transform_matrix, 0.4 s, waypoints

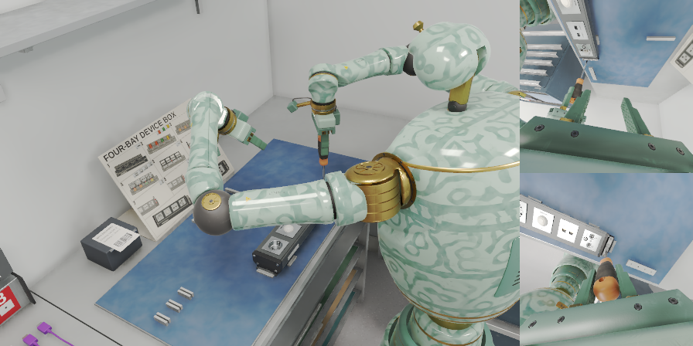R 451 61 218, 0 0 -100, 88 -48 0, 33. L 512 254 285, 12 -67 -73, 98 17 0, 55. Base. Camera -416 778 904, 72 -41 -56, -54 -84 -8
right matrix: 0.479 0.878 0.003 0.451 0.878 -0.479 -0.004 0.061 -0.002 0.005 -1.000 0.218; gripper: 0.033
left matrix: -0.130 0.985 0.115 0.512 0.723 0.174 -0.668 0.254 -0.678 -0.003 -0.735 0.285; gripper: 0.055
base: 0.000 0.000 0.000

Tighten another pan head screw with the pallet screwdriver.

right matrix: -0.405 0.914 0.004 0.451 0.914 0.405 0.000 0.061 -0.002 0.004 -1.000 0.219; gripper: 0.000
left matrix: -0.137 0.984 0.112 0.512 0.728 0.177 -0.663 0.255 -0.672 -0.010 -0.740 0.284
